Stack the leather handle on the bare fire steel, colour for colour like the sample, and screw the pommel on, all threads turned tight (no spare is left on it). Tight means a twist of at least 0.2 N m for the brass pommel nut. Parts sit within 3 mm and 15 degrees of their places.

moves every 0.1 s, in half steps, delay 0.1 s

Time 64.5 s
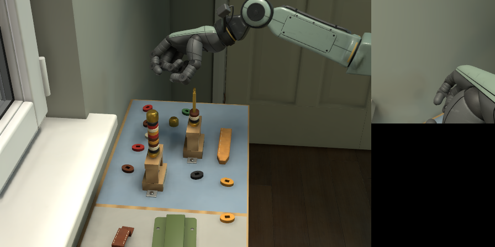C533 R490649531449568448430502571017t522531629i523582631m508553589r487548580e623627513

R495510464500526500500
R497510464500526500500
R505518465500526498500
R513522464502526498500
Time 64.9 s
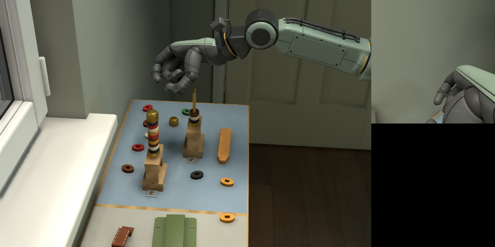C533 R488651523439568460446501584017t522531629i523582631m508553589r487548580e627626514

R517524463502528498500
R517524463502528498500
R529532462501530496500
R543544460501532492500
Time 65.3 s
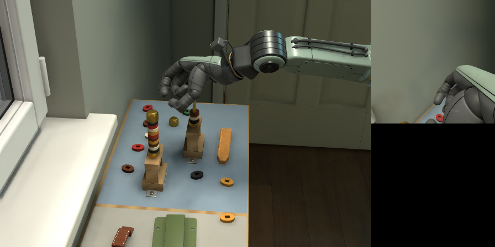C533 R492656516433569474464500593017t522531629i523582631m508553589r487548580e628626517

R555552458501534492500
R569560458503536490500
R581570459502538486500
R586574462500538484500
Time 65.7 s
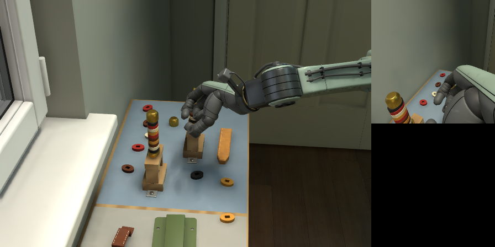C533 R504667507432573493490500600017t522531629i523582631m508553589r487548580e626626519

R584576466498536482500
R583576470495536480500
R577572473495536478500
R562560479493534479500
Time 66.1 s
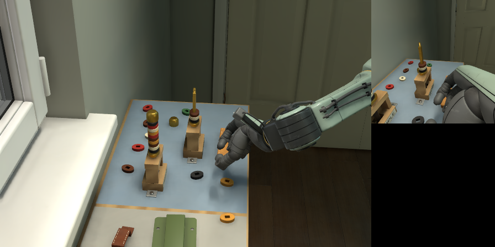C533 R523683500441580511518500598017t522531629i523582631m508553589r487548580e620627517

R543546488493530481500
R522532495494522485500
R506518499494514489500
R502508500
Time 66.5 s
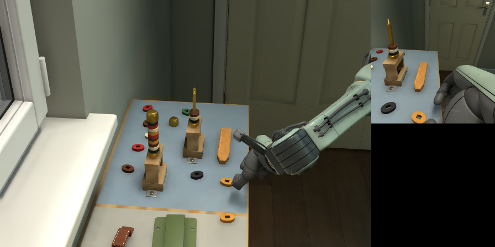C533 R533694498453586520539500592017t522531629i523582631m508553589r487548580e614627512

hold
hold
hold
R487504508500502500500
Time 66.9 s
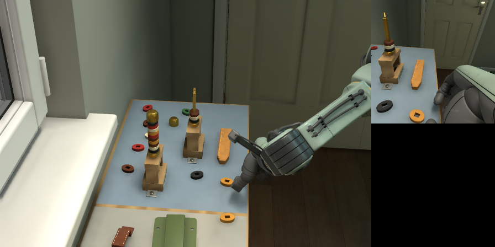C533 R533695498456588520542500591017t522531629i523582631m508553589r487548580e613627511

R474510514
R468518515
R468522515t500502500i500498500
R477522511t500505500i500495500
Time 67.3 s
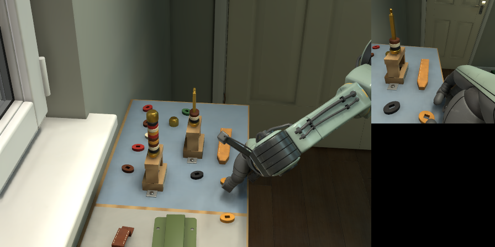C533 R528698500456588520543500591017t522531629i523582631m508553589r487548580e610626509

R491518505
R498510500i501495500
Ri501495500
Rt500501500i501495500
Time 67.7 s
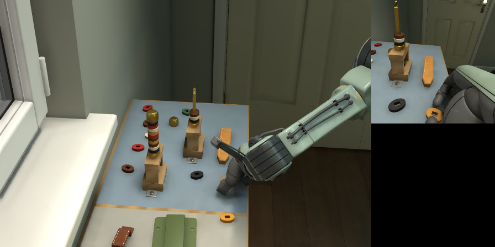C533 R526701501456588520542500591009t522536629i524576631m508553589r487548580e607626508

Rt500502500i500495500
Rt500499499i500499499
Rt500503498i500496498m500500498r500500498
Rt501506497i501494496m500499496r500500496
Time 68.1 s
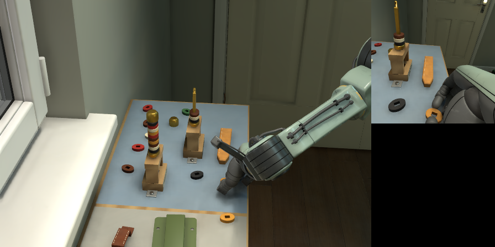C533 R526701501456588520542500591009t522535629i524573631m508553589r487548580e607626508

Rt501508497i501493497
R500498500500498500500t501509496i502492496m500500496r500500496
R496486503500492502500m500500496r500500497
R489470506503486506500m500500496r500500497
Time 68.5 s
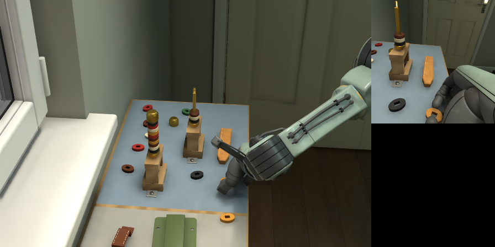C533 R526701501456588520541500591008t523536629i524573631m508552584r487548575e608626508

R471450512503476510500i501491496m500500496r500501497
R456438516504464514500
R440430522504458518500m500500496r500501497
R433424525502456518500
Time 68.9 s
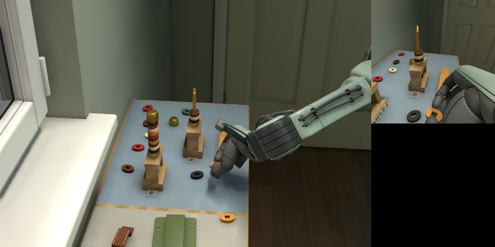C533 R517689504446583511520501598008t523536629i524573631m508553580r487549571e614627513

R429420528500456518500t500508497m500501497r500501497
R429418528500454518500
R431420530500454518500
R436424531498456518500m500501499r500502499
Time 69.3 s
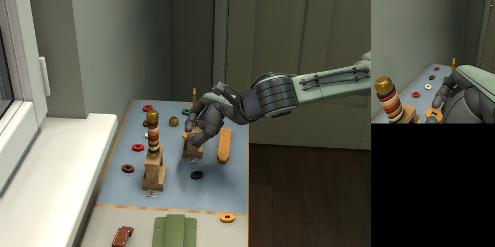C533 R502671509437577490486501599008t522536629i524573631m508553577r487550568e624627518

R447436527496460515500
R463450523498464512500
R469456522497468510500
R475462524497470508500
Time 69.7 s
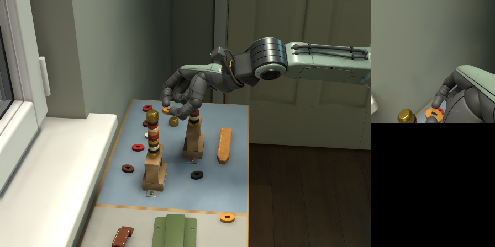C533 R491658514436570469457501590009t522536629i524573631m508554576r487552567e628626517

R485468522497472506500
R493476521499472504500
R495478521499472504500
R497482523498472502500
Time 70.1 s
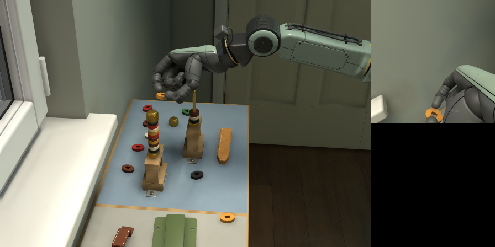C533 R488652518442567454438500579009t522536629i524573631m508554576r487552567e628626514

R508488525500470500500
R516494528504468497500
R520494528504468497500
R525498533506466497500
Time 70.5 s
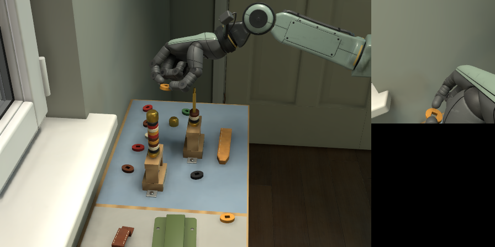C533 R491649523454568443422500563009t522536629i524573631m508554576r487552567e624627513

R536506541509460495500
R543508551515456492500
R546512556521454491500
R544514557525452491500
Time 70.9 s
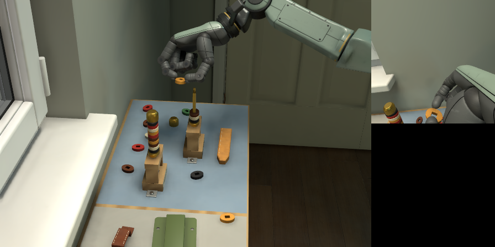C533 R500651533475575438407499536009t522536629i524573631m508554576r487552567e617627515

R534514544525456492500
R522512529524464495500
R512508514518476496500
R505504503512484496500
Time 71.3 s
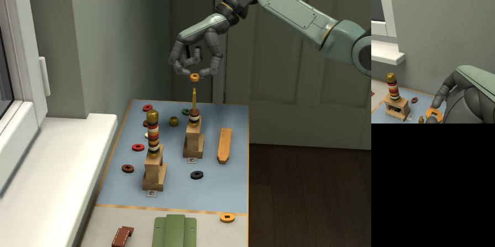C533 R508654542495585448400499507009t522536629i524573631m508554576r487552567e608626522

hold
hold
hold
R499500490
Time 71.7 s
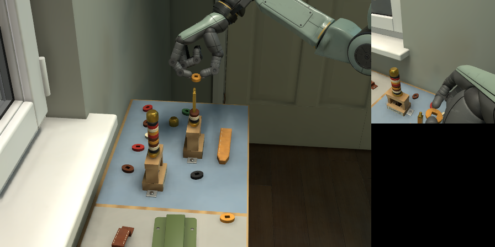C533 R508654542499587451400500502009t522536629i524573631m508554576r487552567e606626523

R498500482502500498500
R494502475503500495500
R494502471503500494500
R495504476501500494500
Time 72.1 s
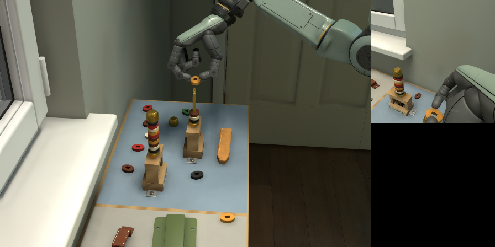C533 R507655538501588453400503502009t522536629i524573631m508554576r487552567e606626522

R498508486
R499510494
R500512498
R500514500t501509496
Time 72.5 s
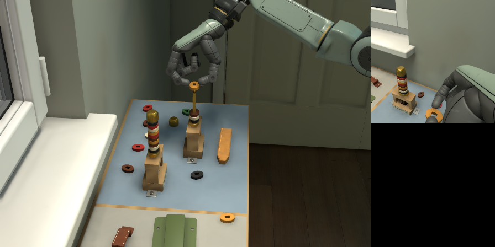C533 R507656535503588453400505502009t522536629i524573631m508554576r487552567e607626521

R500518500
R500522500
R500528500
R500540500
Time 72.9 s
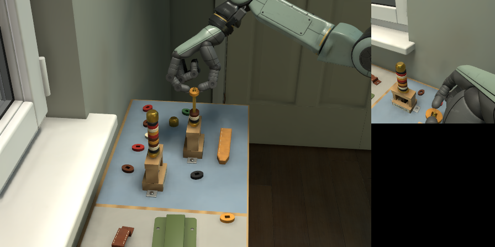C533 R507661535503588453400505502009t522536629i524573631m508554576r487552567e607626521

R500552500
R500546500
R500534500
R500520500
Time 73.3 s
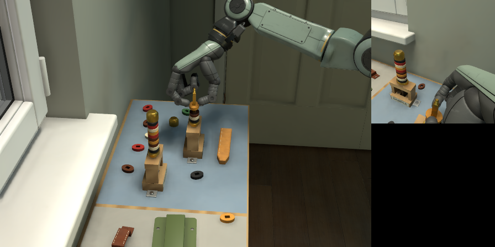C533 R507671535503588453400505502009t522536629i524573631m508554576r487552567e608626520

R502510500t501507497i501494498
Rt500502499i500498499
R500502500t500499500i500501500
hold
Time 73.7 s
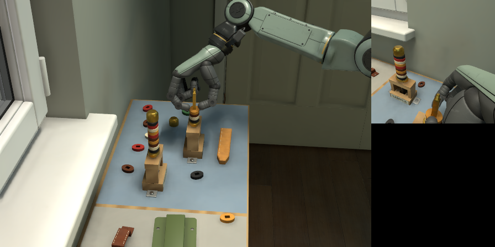C533 R507673535503588453400505502009t522536629i524573631m508554576r487552567e609626520

Rt500498500
Rt500497500i499504500m500499503r500499503
Rt500496500i499506500m500499507r500499506
Rt500498500r500499506
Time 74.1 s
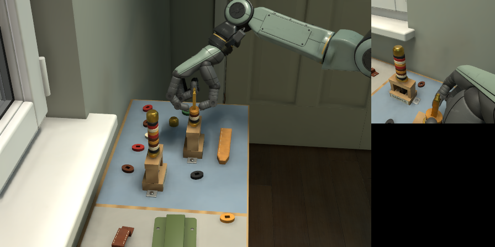C533 R507673535503588453400505502012t522533629i523576631m508554577r487551569e609626520

Rm500500507r500499507
Rt500501500m500500507r500499505
Rm500499506r500498505
hold
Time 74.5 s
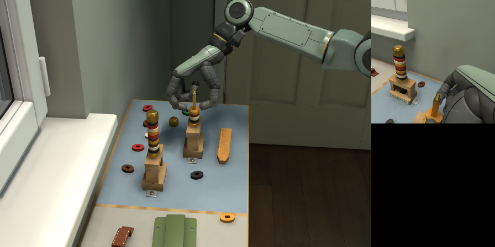C533 R507673535503588453400505502015t522532629i523580631m508553587r487550577e609626520

Rr500499502
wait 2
R498498518498504500500t500498499i500502499
R495498539494510501500
R486508556490522503500
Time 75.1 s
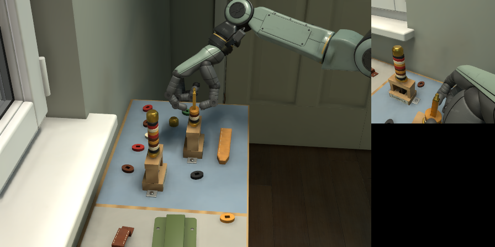C533 R507673536502588452400505504015t522532629i523580631m508552589r487549579e608626521

R471520569491532505500i500501500
R455534569495540505500
R440542565502544502500
R433548556512542498500
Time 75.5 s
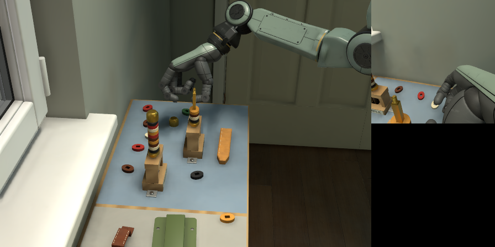C533 R500677550489584448403503525017t522530628i523582630m508552589r487549579e605626524

R432550548518540496500
R440546536518534496500
R453542529516526496500
R470534518514518496500
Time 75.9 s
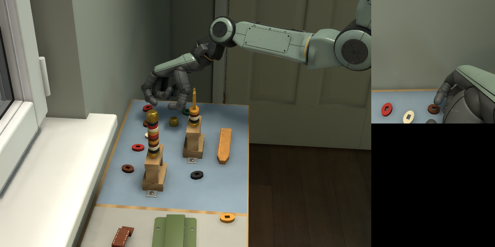C533 R486688561478589460414502552018t522530628i523582630m508552589r487549579e598624527

R483524508510512497500
R492512501
hold
R500500500502500500500
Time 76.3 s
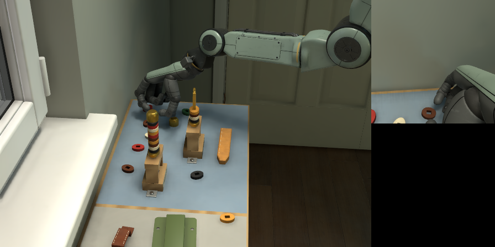C533 R481693564477592468420501560018t522530628i523582630m508552589r487549579e594624527

hold
hold
R490506501
R480514503500502500500
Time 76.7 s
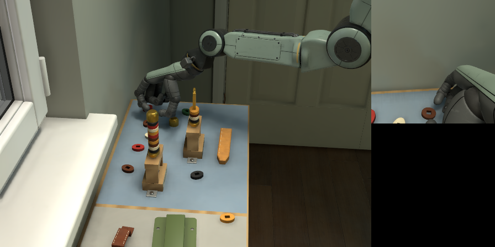C533 R481693564477592468420500560018t522530628i523582630m508552589r487549579e595624527

R478526503
R480532501t500501500i500499500
R488528500t500504500i500495500
R496518501
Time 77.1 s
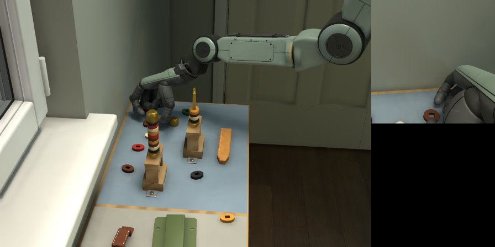C533 R477699565477592468420501560017t522531628i523582630m508552589r487549579e589622530

R500510500t500504500i500495500
Ri500495500
hold
Rt500502500i500495500
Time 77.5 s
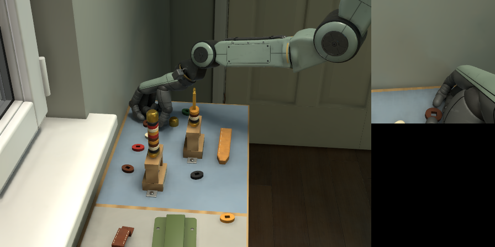C533 R476701565477592469420500560010t522535628i524576630m508552589r487549579e588621530

Rt500503500i500495500
Rt500499500i500499500
Rt501503499i501497498m500500499r500500498
Rt501506497i501494496m500500496r500500496
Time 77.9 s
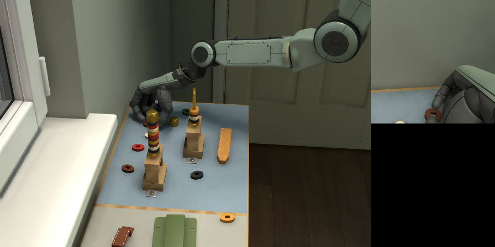C533 R476701565477592469420500560008t522535629i524573631m508552589r487549579e588621530

R500498500t501508497i501493496
R506484497497500505500t500509496i501491496m500500496r500500496
R511466492491498507500m500500496r500500497
R526446482484496512500m500500496r500500497
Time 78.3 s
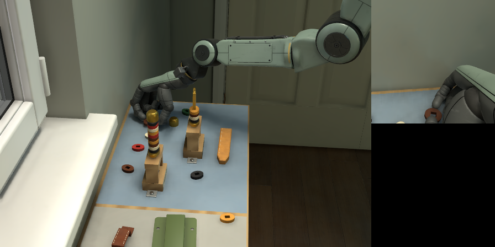C533 R477699564475591467420500560008t523536629i524573631m508552584r487549575e589622530

R541430474478494515500m500500496r500501497
R556422466476488515500
R563416459478482515500m500500496r500501497
R567414457487480508500
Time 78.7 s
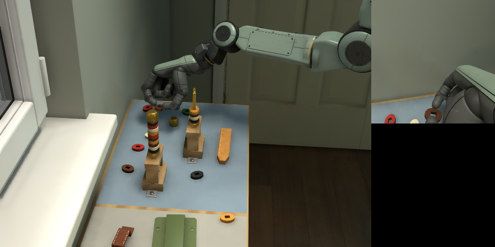C533 R486683557468582452416500555008t522536629i524573631m508552580r487550571e601625525

R568412454498478500500m500501497r500501497
R566416455507478495500
R563422457515480490500
R553434462521482489500
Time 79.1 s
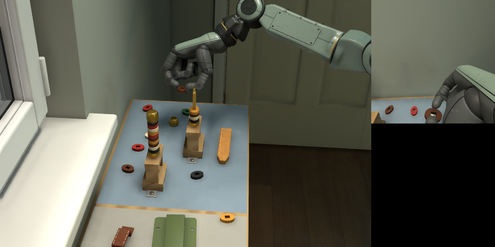C533 R501664548476583450409499542008t522536629i524573631m508553576r487551568e613627518

R540446468521484489500
R525468478517488492500
R510486486513492494500
R503496494507494495500i502491496m500501499r500501499
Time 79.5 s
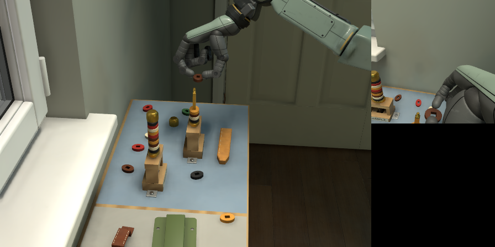C533 R510655542486591461406499533008t522536629i524573631m508553576r487551568e618627514

hold
hold
R497500492
R492500483
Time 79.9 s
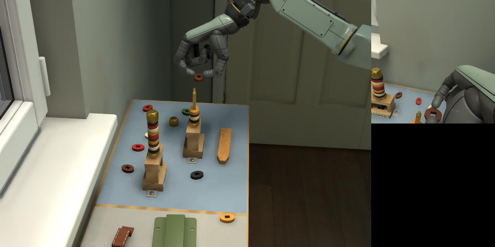C533 R510654542488592463405500531009t522536629i524573631m508554575r487552567e617627515

R489502475498496498500
R488504473497494496500
R489506481498496498500
R493508491
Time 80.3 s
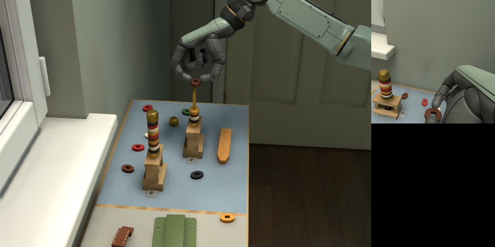C533 R508655536491592461404502528009t522536629i524573631m508554575r487552567e616627515

R497510494
R502512498
R500514500
R500518500
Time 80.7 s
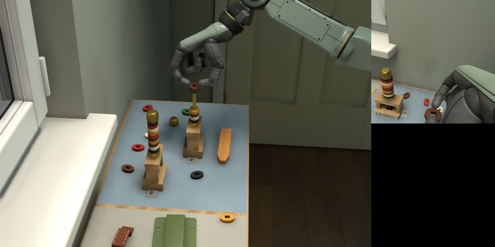C533 R507657535490591461404502528009t522536629i524573631m508554575r487552567e617627515

R500524500
R500530500
R500540500
R500548500
